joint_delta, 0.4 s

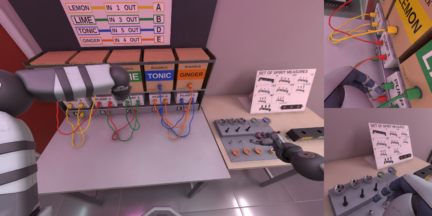R joints 142 113 63 139 77 30 -1, 406 -406 190, 53 37 -76, 57 -82 0, 17, tips 13 18 104, 13 60 106, 5 36 62, -8 34 55. L joints 130 21 55 95 71 6 111, 621 186 271, 84 -25 -48, 12 -78 61, 17, tips 13 -19 104, 13 -60 105, 6 -37 62, -9 -33 56. Torso joints 814. Base. Head 0 45. Camera 136 -1 649, 71 0 -71, 0 -100 0

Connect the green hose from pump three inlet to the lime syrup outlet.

R500497499499500500502500t500500500i500500500m500500500r500500500 L647498463770491443713499t500500500i500500500m500500500r500500500 T499
